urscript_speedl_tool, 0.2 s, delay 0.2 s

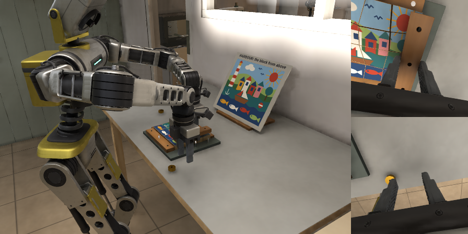R 7 514 808, 0 100 0, 50 0 -87, 45. L 41 528 1003, 0 100 0, 49 0 -87, 33. Base. Camera 601, -2 42 91, 100 5 0

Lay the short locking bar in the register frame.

speedl(in_tool([0.000, 0.000, 0.000, 0.00, 0.00, 0.00]), a=5) # right
rq_move(150) # right
speedl(in_tool([-0.001, 0.022, 0.005, 0.00, 0.00, 0.00]), a=5) # left
rq_move(200) # left
set_base([0.000, 0.000, 0.00])
